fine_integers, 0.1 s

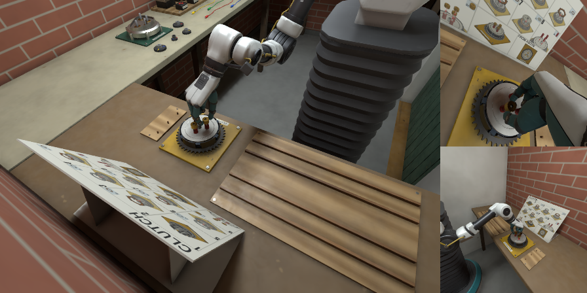R 517 -348 86, -1 -1 -100, 96 -29 0, 10, tips 16 30 124, 16 65 125, 7 43 71, -10 40 63, -21 39 57. Base. Camera 917 -17 558, -53 -38 -76, -52 85 -6
51692,-34790,8553,25216,18691,-144,984,1634,2951,12371,1614,6537,12488,654,4332,7111,-978,4025,6332,-2113,3890,5727,0,0,0

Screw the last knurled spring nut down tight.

51661,-34711,8599,20310,24032,-88,1258,1466,2749,12459,1514,6637,12588,647,4370,7398,-978,4024,6532,-2087,3884,5948,13,17,6
